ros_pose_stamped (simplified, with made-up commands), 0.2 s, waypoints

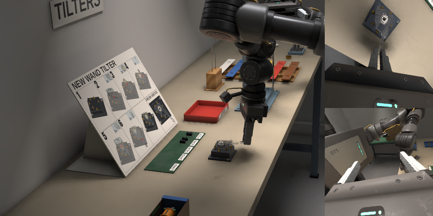R 377 -72 355, -50 86 -7, 87 50 0, 110. L 424 181 43, 12 7 -99, 46 -89 0, 8. Base. Camera -24 1592 672, 43 -84 -33, -90 -44 -6
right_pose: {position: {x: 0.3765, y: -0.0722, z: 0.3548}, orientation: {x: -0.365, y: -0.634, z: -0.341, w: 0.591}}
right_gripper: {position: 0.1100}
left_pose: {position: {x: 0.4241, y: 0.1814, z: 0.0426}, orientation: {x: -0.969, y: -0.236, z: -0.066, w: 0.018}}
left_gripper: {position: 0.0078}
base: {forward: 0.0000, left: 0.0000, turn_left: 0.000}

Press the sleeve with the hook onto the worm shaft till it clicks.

right_pose: {position: {x: 0.3765, y: -0.0721, z: 0.3548}, orientation: {x: -0.365, y: -0.634, z: -0.341, w: 0.591}}
left_pose: {position: {x: 0.4283, y: 0.1843, z: 0.0425}, orientation: {x: -0.969, y: -0.236, z: -0.066, w: 0.018}}
left_gripper: {position: 0.0000}
base: {forward: -0.0001, left: 0.0000, turn_left: 0.000}
